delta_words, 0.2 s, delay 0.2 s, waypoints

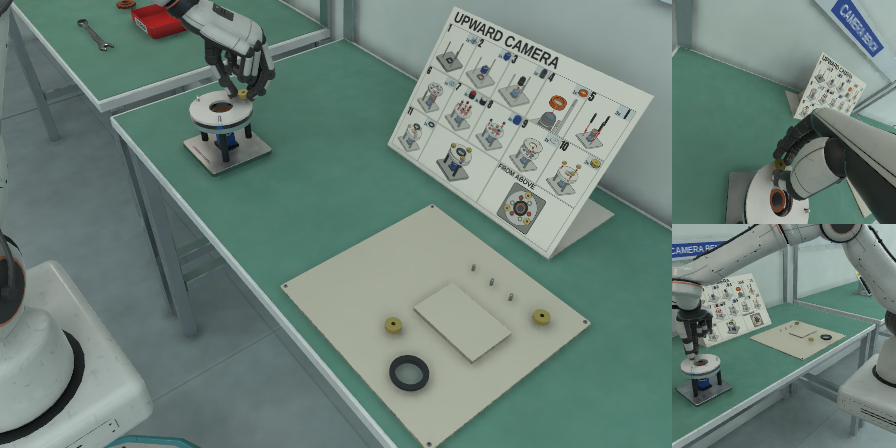R -189 598 1048, 0 100 0, 100 0 6, 15, tips 21 48 176, 35 84 179, 9 85 178, -15 60 80, -31 59 72. Camera 720, 0 68 73, 100 0 0

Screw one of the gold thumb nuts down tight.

R left 1 away 3 tipnear 1 cw 36 close 14t504512497i498492498m500493497r500500500l501500500
